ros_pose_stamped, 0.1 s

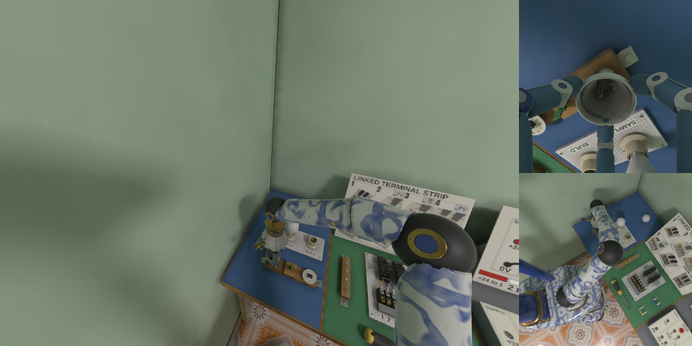R 316 382 77, 0 -1 -100, 75 66 -1, 50, tips 0 -33 146, 29 17 146, -28 16 146. Base. Camera 9 205 723, 63 50 -59, 62 -78 0
pose: {position: {x: 0.3157, y: 0.3818, z: 0.0770}, orientation: {x: -0.413, y: -0.911, z: 0.004, w: 0.000}}
gripper: {position: 0.0499}
thumb: {thumb_x: 0.0000, thumb_y: -0.0325, thumb_z: 0.1459}
index: {index_x: 0.0291, index_y: 0.0168, index_z: 0.1461}
middle: {middle_x: -0.0284, middle_y: 0.0163, middle_z: 0.1460}
base: {forward: 0.0000, left: 0.0000, turn_left: 0.000}

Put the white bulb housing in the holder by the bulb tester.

pose: {position: {x: 0.3184, y: 0.3802, z: 0.1048}, orientation: {x: -0.414, y: -0.910, z: 0.004, w: 0.000}}
gripper: {position: 0.0348}
thumb: {thumb_x: 0.0000, thumb_y: -0.0125, thumb_z: 0.1389}
index: {index_x: 0.0041, index_y: 0.0018, index_z: 0.1351}
middle: {middle_x: -0.0043, middle_y: 0.0023, middle_z: 0.1349}
base: {forward: 0.0001, left: 0.0000, turn_left: 0.000}
